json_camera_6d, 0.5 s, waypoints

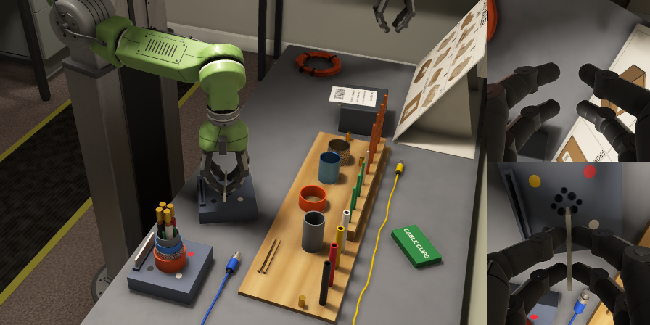R -37 37 1161, 1 80 61, 100 1 -2, 0, tips 18 -8 146, 18 8 146, -18 8 146, -18 -8 147. L 411 -382 1598, 0 80 60, 100 -2 2, 15, tips 18 16 147, 18 -15 147, -18 -15 147, -18 15 147. Base. Camera 1626, 0 -79 -61
{"right": {"position": [-0.037, 0.037, 1.161], "rotation": [0.017, -0.606, 0.796, 1.000, 0.006, -0.017], "gripper": 0.000, "thumb": [0.018, -0.008, 0.146], "index": [0.018, 0.008, 0.146], "middle": [-0.018, 0.008, 0.146], "ring": [-0.018, -0.008, 0.147]}, "left": {"position": [0.411, -0.382, 1.598], "rotation": [-0.028, -0.600, 0.799, 1.000, -0.015, 0.024], "gripper": 0.015, "thumb": [0.018, 0.016, 0.147], "index": [0.018, -0.015, 0.147], "middle": [-0.018, -0.015, 0.147], "ring": [-0.018, 0.015, 0.147]}, "base": [0.000, 0.000, 0.000]}

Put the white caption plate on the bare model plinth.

{"right": {"position": [-0.089, 0.031, 1.191], "rotation": [-0.110, -0.605, 0.789, 0.994, -0.066, 0.088], "gripper": 0.000, "thumb": [0.018, -0.003, 0.144], "index": [0.018, 0.002, 0.143], "middle": [-0.018, 0.002, 0.143], "ring": [-0.018, -0.002, 0.143]}, "left": {"position": [0.412, -0.381, 1.598], "rotation": [-0.038, -0.605, 0.795, 0.999, -0.021, 0.031], "gripper": 0.015, "thumb": [0.018, 0.016, 0.146], "index": [0.018, -0.016, 0.147], "middle": [-0.018, -0.016, 0.147], "ring": [-0.018, 0.016, 0.147]}, "base": [0.000, 0.001, 0.000]}
